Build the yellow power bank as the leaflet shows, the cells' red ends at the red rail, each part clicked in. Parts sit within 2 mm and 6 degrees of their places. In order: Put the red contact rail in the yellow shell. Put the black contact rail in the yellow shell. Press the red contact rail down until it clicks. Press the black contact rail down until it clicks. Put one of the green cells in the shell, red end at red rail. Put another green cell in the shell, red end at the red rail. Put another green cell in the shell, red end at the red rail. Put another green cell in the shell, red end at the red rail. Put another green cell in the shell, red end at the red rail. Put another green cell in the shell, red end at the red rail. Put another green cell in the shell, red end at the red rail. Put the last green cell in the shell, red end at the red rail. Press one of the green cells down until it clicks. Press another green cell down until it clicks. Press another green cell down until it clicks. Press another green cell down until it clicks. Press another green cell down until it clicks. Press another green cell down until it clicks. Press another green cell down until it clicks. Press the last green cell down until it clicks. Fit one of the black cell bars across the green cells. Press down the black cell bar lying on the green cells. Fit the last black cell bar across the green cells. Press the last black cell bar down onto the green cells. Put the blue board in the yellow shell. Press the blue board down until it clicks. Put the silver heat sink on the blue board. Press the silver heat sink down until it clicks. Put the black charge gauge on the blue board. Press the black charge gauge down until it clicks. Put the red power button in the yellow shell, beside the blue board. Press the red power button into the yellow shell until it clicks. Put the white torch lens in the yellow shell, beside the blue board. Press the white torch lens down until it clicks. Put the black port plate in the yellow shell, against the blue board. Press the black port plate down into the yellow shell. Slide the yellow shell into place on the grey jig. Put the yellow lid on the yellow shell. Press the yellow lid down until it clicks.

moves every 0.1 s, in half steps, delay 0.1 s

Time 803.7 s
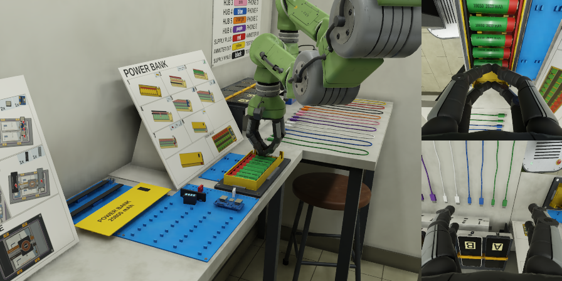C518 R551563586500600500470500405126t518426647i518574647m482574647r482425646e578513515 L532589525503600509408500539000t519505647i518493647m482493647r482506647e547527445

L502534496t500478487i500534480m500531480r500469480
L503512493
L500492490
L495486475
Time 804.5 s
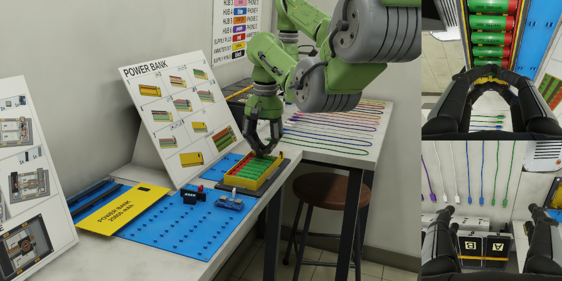C518 R551563586500600500470500405126t518426647i518574647m482574647r482425646e578513515 L530588520503600508408500539000t519504646i518495646m482494646r482504646e547529440

L501534502
L502538499
L501534497
L501512497
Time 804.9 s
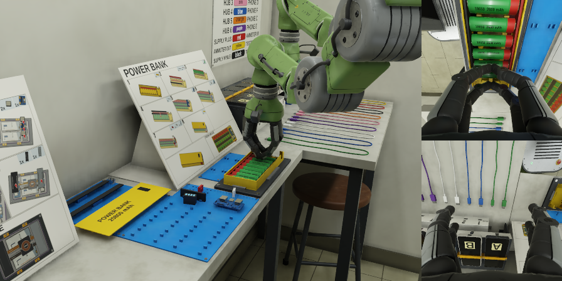C518 R551562586500600501470500405126t518426647i518574647m482574647r482425646e578513515 L530589520503600509408499539000t519504645i518495646m482494646r482504645e547529441

L498492494
L492486478
L487488463
L492502467
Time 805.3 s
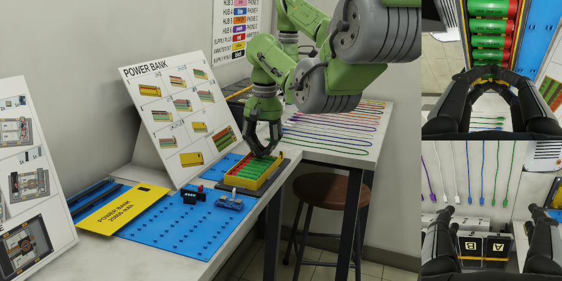C518 R551563587500600500470500405126t518426647i518574647m482574647r482425646e578513515 L529588519503600508408500539000t519504646i518495646m482494646r482504646e547530439

L499514484
L502528496
L500534500
L502538499
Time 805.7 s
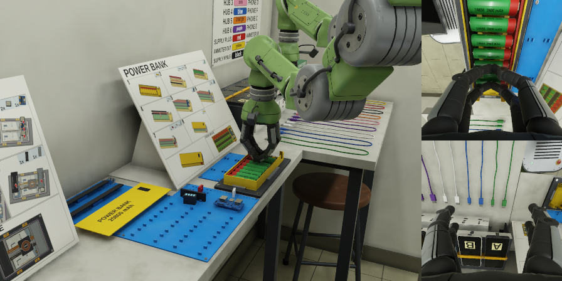C518 R551562586500600501470501405126t518426647i518574647m482574647r482425646e578513515 L528589515503600509408500539000t519504646i518495646m482494646r482504646e547531436

L501534497
L501512497499502498500
L500490493
L492484478
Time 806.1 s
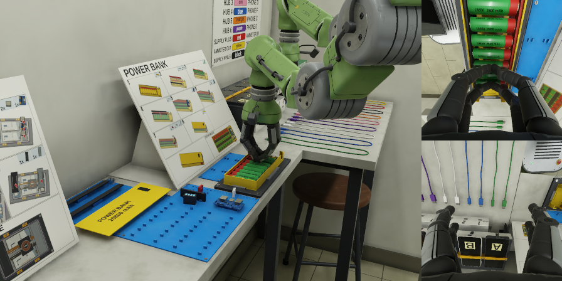C518 R551563586500600500470500405126t518426647i518574647m482574647r482425646e578513515 L528589515502600508408499539000t519504646i518495646m482494646r482504646e547531436

L485488464
L490502468
L499514484
L502528496
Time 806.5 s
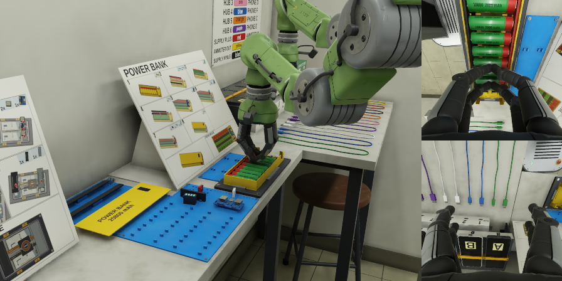C518 R551563587500600500470500405126t518426647i518574647m482574647r482425646e578513515 L526588510503600508408500539000t519504646i518495646m482494646r482504646e547533431

L501536502
L502538499
L501532497
L501512497
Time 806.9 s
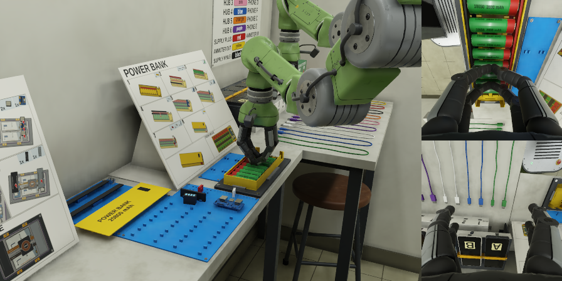C518 R551562586500600501470500405126t518426647i518574647m482574647r482425646e578513515 L526589510502600508408499539000t519504645i518494645m482494646r482504646e547533432

L498490494
L492484478
L487488463
L492502467
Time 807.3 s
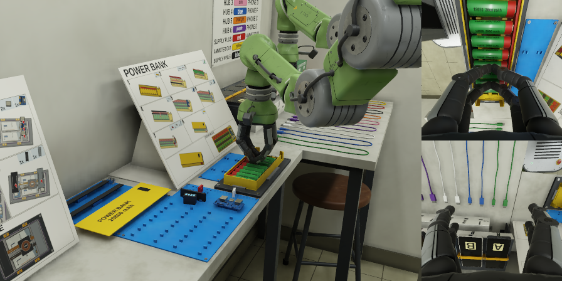C518 R551563587500600500470500405126t518426647i518574647m482574647r482425646e578513515 L525588509503600507408500540000t519504646i518495646m482494646r482504646e547533430

L499514484
L501528497
L499536503
L499538498
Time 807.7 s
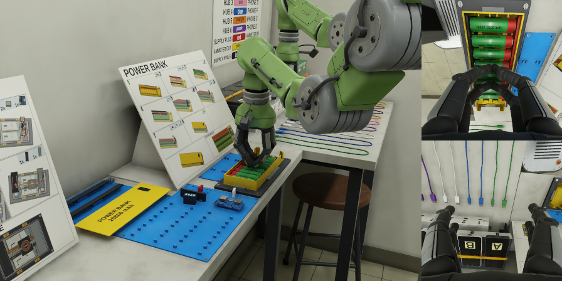C518 R551562586500600501470500405126t518426647i518574647m482574647r482425646e578513515 L524589505503600509408500539000t519504646i518495646m482494646r482504646e547534427

L501532497
L501512497
L498490494
L492486478
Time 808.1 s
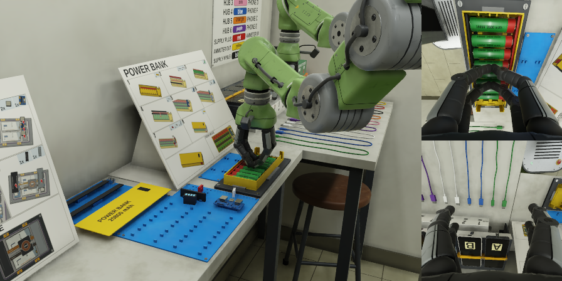C518 R551563586500600500470500405126t518426647i518574647m482574647r482425646e578513515 L524589505502600508408499539000t519504645i518494646m482494646r482504646e547534428

L487488463
L492502467
L499514484
L501528497
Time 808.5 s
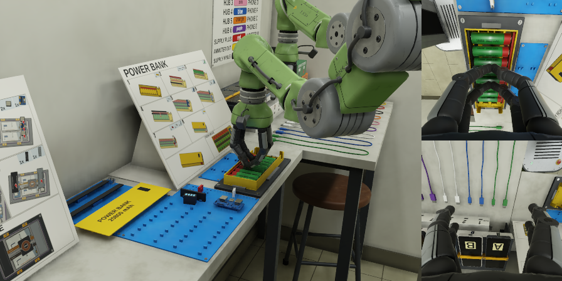C518 R551563587500600500470500405126t518426647i518574647m482574647r482425646e578513515 L521587500503600508408500539000t519504646i518495646m482494646r482504646e548535423

L498534501
L500536500
L499536498
hold
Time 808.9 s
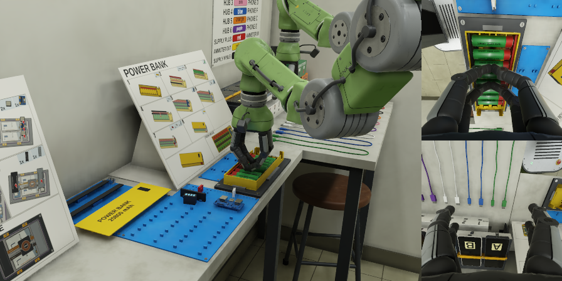C518 R552562586500600501470500405126t518426647i518574647m482574647r482425646e578513515 L522589499502600508408499539000t519504645i518494645m482494646r482504646e548535424

hold
L501536497
hold
L501532497
L501510497
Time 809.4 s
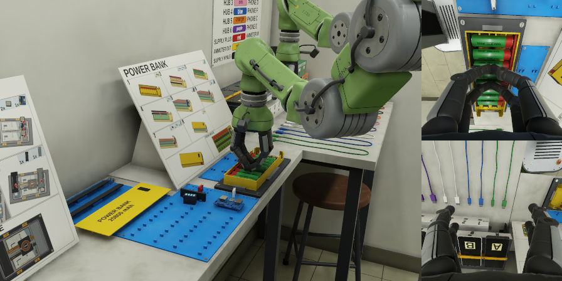C518 R551562586500600501470500405126t518426647i518574647m482574647r482425646e578513515 L522589499502600507408499539000t519503645i518494645m482494646r482504646e548535424

L499490496
L491484480
L485488464
L492502467
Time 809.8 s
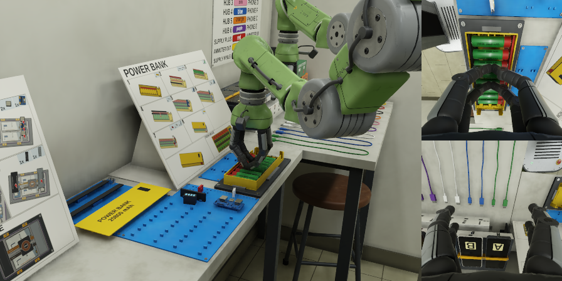C518 R551563587500600500470500405126t518426647i518574647m482574647r482425646e578513515 L521588498503600507408500539000t519504646i518495646m482494646r482504646e548535423

L499514484
L501528497
L501536502
L502536499
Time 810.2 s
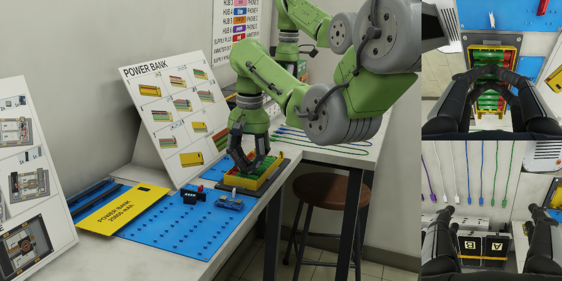C518 R551562586500600500470500405126t518426647i518574647m482574647r482425646e578513515 L519589494503600508408500539000t519504646i518495646m482494646r482504646e548536420

L502532499
L502512499
L499490496
L492484478
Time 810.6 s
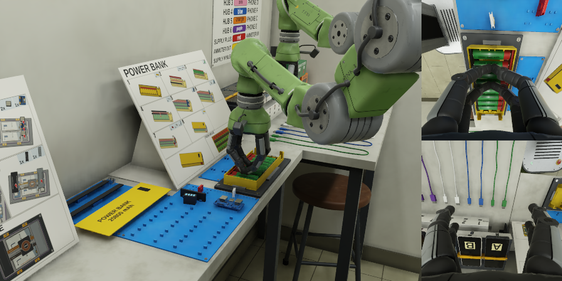C518 R551563586500600500470500405126t518426647i518574647m482574647r482425646e578513515 L519589494502600507408499539000t519504645i518495646m482494646r482504646e548536420

L487488463
L492502467
L497514485
L501528497
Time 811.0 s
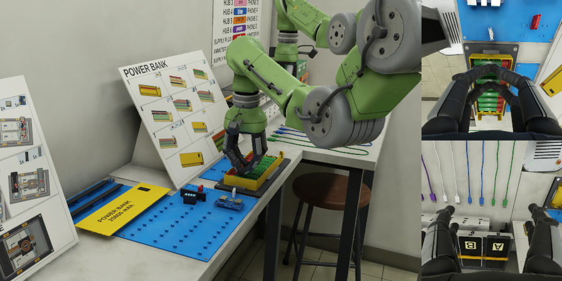C518 R551563587500600500470500405126t518426647i518574647m482574647r482425646e578513515 L517588489503600508408500539000t519504646i518495646m482494646r482504646e549537416

L501534502
L502538499
L502532499
L501512497
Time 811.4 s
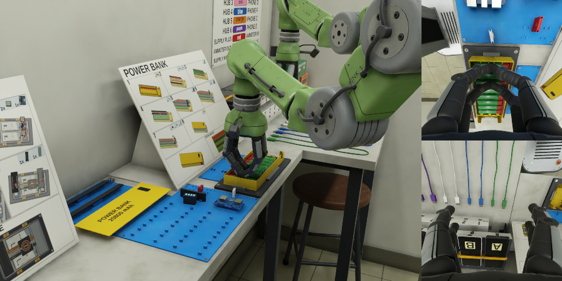C518 R552562586500600501470500405126t518426647i518574647m482574647r482425646e578513515 L517589489502600508408499539000t519504645i518494645m482494646r482504646e549537416

L501490497
L502486499
L502488499
hold
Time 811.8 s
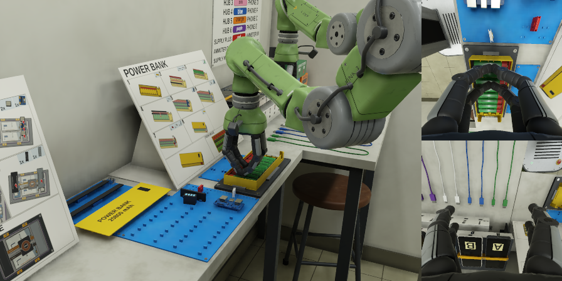C518 R551563587500600500470500405126t518426647i518574647m482574647r482425646e578513515 L517588490503600507408500539000t519504646i518495646m482494646r482504646e549537416

hold
hold
hold
L497496495
